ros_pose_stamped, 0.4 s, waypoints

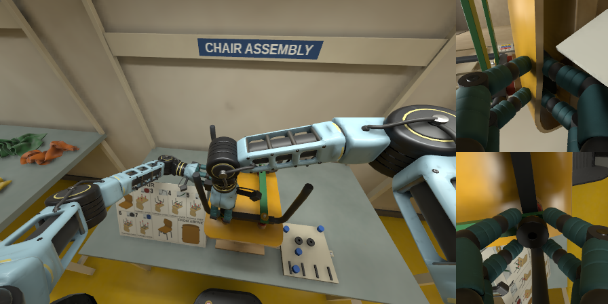R 346 34 1059, 0 0 -100, -98 18 0, 19, tips 18 -17 131, 19 18 131, -19 18 131, -19 -17 131. L 512 88 979, -11 -98 -17, 10 16 -98, 1, tips 19 10 130, 19 -7 130, -19 -7 131, -19 11 130. Base. Camera 137 8 1502, 72 6 -70, 8 -100 0
right_pose: {position: {x: 0.3459, y: 0.0343, z: 1.0586}, orientation: {x: 0.640, y: -0.769, z: 0.000, w: 0.001}}
right_gripper: {position: 0.0192}
right_thumb: {thumb_x: 0.0182, thumb_y: -0.0173, thumb_z: 0.1310}
right_index: {index_x: 0.0186, index_y: 0.0181, index_z: 0.1313}
right_middle: {middle_x: -0.0186, middle_y: 0.0181, middle_z: 0.1313}
right_ring: {ring_x: -0.0186, ring_y: -0.0173, ring_z: 0.1308}
left_pose: {position: {x: 0.5116, y: 0.0884, z: 0.9786}, orientation: {x: -0.074, y: -0.761, z: 0.644, w: 0.008}}
left_gripper: {position: 0.0007}
left_thumb: {thumb_x: 0.0191, thumb_y: 0.0099, thumb_z: 0.1297}
left_index: {index_x: 0.0186, index_y: -0.0070, index_z: 0.1303}
left_middle: {middle_x: -0.0186, middle_y: -0.0066, middle_z: 0.1305}
left_ring: {ring_x: -0.0186, ring_y: 0.0107, ring_z: 0.1299}
base: {forward: 0.0000, left: 0.0000, turn_left: 0.000}

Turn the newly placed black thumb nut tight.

right_pose: {position: {x: 0.3458, y: 0.0340, z: 1.0588}, orientation: {x: 0.896, y: -0.443, z: 0.000, w: 0.002}}
right_gripper: {position: 0.0086}
right_thumb: {thumb_x: 0.0183, thumb_y: -0.0122, thumb_z: 0.1310}
right_index: {index_x: 0.0186, index_y: 0.0128, index_z: 0.1313}
right_middle: {middle_x: -0.0186, middle_y: 0.0129, middle_z: 0.1312}
right_ring: {ring_x: -0.0186, ring_y: -0.0132, ring_z: 0.1308}
left_pose: {position: {x: 0.5117, y: 0.0886, z: 0.9785}, orientation: {x: -0.075, y: -0.764, z: 0.641, w: 0.007}}
left_gripper: {position: 0.0000}
left_thumb: {thumb_x: 0.0193, thumb_y: -0.0161, thumb_z: 0.1137}
left_index: {index_x: 0.0176, index_y: 0.0240, index_z: 0.1103}
left_middle: {middle_x: -0.0196, middle_y: 0.0274, middle_z: 0.1065}
left_ring: {ring_x: -0.0176, ring_y: -0.0303, ring_z: 0.0919}
base: {forward: 0.0001, left: -0.0001, turn_left: 0.000}
